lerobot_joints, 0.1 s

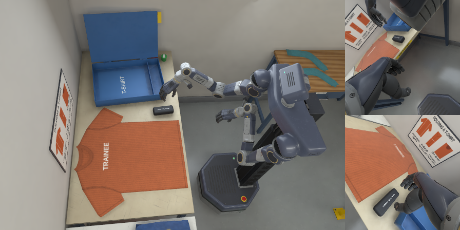R joints 43 46 -27 78 43 -88 -32, 570 -344 1002, 0 0 -100, 91 42 0, 52, tips 15 14 124, 21 80 126, 4 80 125, -12 81 122, -28 83 109. L joints -64 25 -29 96 -24 -104 64, 201 -194 936, 0 0 -100, -94 34 0, 52, tips 15 -13 124, 21 -80 126, 4 -81 125, -12 -81 121, -27 -83 110. Torso joints 648. Base. Camera 799 702 2462, -14 -52 -84, -99 11 10
{"right_j1.pos": 42.9, "right_j2.pos": 46.1, "right_j3.pos": -26.7, "right_j4.pos": 78.1, "right_j5.pos": 43.4, "right_j6.pos": -88.4, "right_j7.pos": -32.4, "right_grip.pos": 54, "right_thumb_x.pos": 15.1, "right_thumb_y.pos": 13.5, "right_thumb_z.pos": 124.5, "right_index_x.pos": 20.6, "right_index_y.pos": 80.1, "right_index_z.pos": 125.6, "right_middle_x.pos": 4.2, "right_middle_y.pos": 80.4, "right_middle_z.pos": 125.3, "right_ring_x.pos": -12.2, "right_ring_y.pos": 81.4, "right_ring_z.pos": 121.6, "right_little_x.pos": -27.7, "right_little_y.pos": 83.1, "right_little_z.pos": 109.2, "left_j1.pos": -64.3, "left_j2.pos": 24.6, "left_j3.pos": -29.2, "left_j4.pos": 96.2, "left_j5.pos": -24.2, "left_j6.pos": -104.4, "left_j7.pos": 63.6, "left_grip.pos": 54, "left_thumb_x.pos": 15.2, "left_thumb_y.pos": -13.2, "left_thumb_z.pos": 124.4, "left_index_x.pos": 20.8, "left_index_y.pos": -80.3, "left_index_z.pos": 125.7, "left_middle_x.pos": 4.3, "left_middle_y.pos": -80.6, "left_middle_z.pos": 125.3, "left_ring_x.pos": -12.2, "left_ring_y.pos": -81.0, "left_ring_z.pos": 121.5, "left_little_x.pos": -27.3, "left_little_y.pos": -83.2, "left_little_z.pos": 109.6, "t1.pos": 648.3, "forward.pos": 0.0, "left.pos": 0.0, "turn_left.pos": 0.0}

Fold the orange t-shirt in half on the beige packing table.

{"right_j1.pos": 42.8, "right_j2.pos": 45.3, "right_j3.pos": -26.9, "right_j4.pos": 78.8, "right_j5.pos": 42.7, "right_j6.pos": -88.0, "right_j7.pos": -31.7, "right_grip.pos": 54, "right_thumb_x.pos": 15.2, "right_thumb_y.pos": 13.2, "right_thumb_z.pos": 124.5, "right_index_x.pos": 20.6, "right_index_y.pos": 79.9, "right_index_z.pos": 125.6, "right_middle_x.pos": 4.3, "right_middle_y.pos": 80.6, "right_middle_z.pos": 125.3, "right_ring_x.pos": -12.2, "right_ring_y.pos": 81.2, "right_ring_z.pos": 121.6, "right_little_x.pos": -27.6, "right_little_y.pos": 83.3, "right_little_z.pos": 109.1, "left_j1.pos": -62.4, "left_j2.pos": 22.6, "left_j3.pos": -28.9, "left_j4.pos": 98.4, "left_j5.pos": -24.8, "left_j6.pos": -103.8, "left_j7.pos": 62.0, "left_grip.pos": 55, "left_thumb_x.pos": 15.3, "left_thumb_y.pos": -12.8, "left_thumb_z.pos": 124.4, "left_index_x.pos": 20.8, "left_index_y.pos": -80.1, "left_index_z.pos": 125.7, "left_middle_x.pos": 4.4, "left_middle_y.pos": -80.7, "left_middle_z.pos": 125.3, "left_ring_x.pos": -12.2, "left_ring_y.pos": -80.8, "left_ring_z.pos": 121.5, "left_little_x.pos": -28.0, "left_little_y.pos": -83.9, "left_little_z.pos": 109.5, "t1.pos": 648.3, "forward.pos": 0.2, "left.pos": 0.1, "turn_left.pos": 0.0}
